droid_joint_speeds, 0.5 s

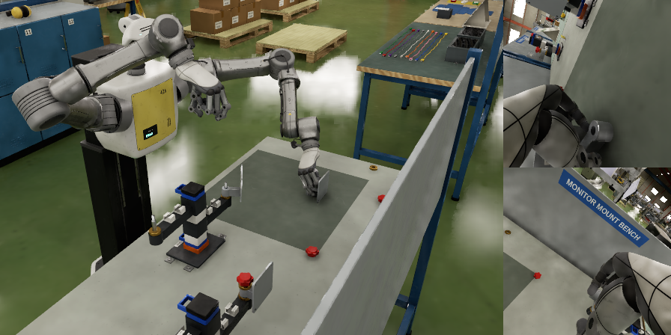R joints 110 84 -66 118 95 -89 61, 564 -277 445, 0 -1 -100, 100 0 0, 22, tips 15 24 122, 17 78 123, 7 47 80, -11 43 71. L joints 80 64 -99 108 74 -14 -27, 697 174 24, 50 -2 -87, -3 100 -4, 20, tips 14 -25 134, 17 -77 135, 7 -47 80, -11 -43 71. Torso joints 617. Base. Camera 1229 -1190 940, -44 75 -50, 86 51 1

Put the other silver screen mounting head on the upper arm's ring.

[0.00, 0.00, 0.00, 0.00, 0.00, 0.00, 0.00, 0.79, 0.000, 0.000, 0.000, 0.000, 0.000, 0.000, 0.000, 0.000, 0.000, 0.000, 0.000, 0.000, -0.01, 0.00, 0.01, 0.00, -0.02, 0.00, 0.02, 0.87, 0.002, -0.013, 0.000, -0.002, 0.006, 0.000, 0.000, 0.000, 0.000, 0.000, 0.000, 0.000, 0.000, 0.000, 0.000, 0.000]
